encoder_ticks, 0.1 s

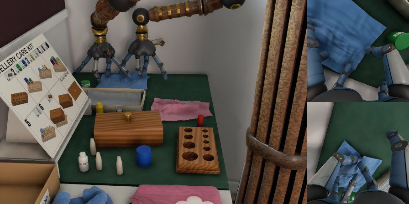R joints 5 54 -79 59 53 -80 -73, 721 70 44, 0 0 -100, -60 80 0, 0, tips 0 -12 174, 115 0 177, 0 8 173, -116 0 177. L joints 13 60 -77 29 64 -71 -35, 851 225 26, -2 1 -100, -62 79 2, 68, tips 0 44 179, 146 0 157, 0 -44 179, -143 0 160. Torso joints 505. Base. Camera -606 882 652, 75 -49 -44, -55 -83 -1
2106,2661,1152,2718,2654,1135,1213,0,0,-12,174,115,0,177,0,8,173,-116,0,177,2200,2736,1169,2376,2773,1239,1648,68,0,44,179,146,0,157,0,-44,179,-143,0,160,505,0,0,2048

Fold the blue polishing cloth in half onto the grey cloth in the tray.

2106,2661,1152,2718,2654,1135,1214,0,0,-3,169,115,0,177,0,-6,164,-116,0,177,2204,2735,1168,2383,2772,1237,1651,68,0,44,179,146,0,158,0,-44,179,-147,0,157,505,0,0,2048
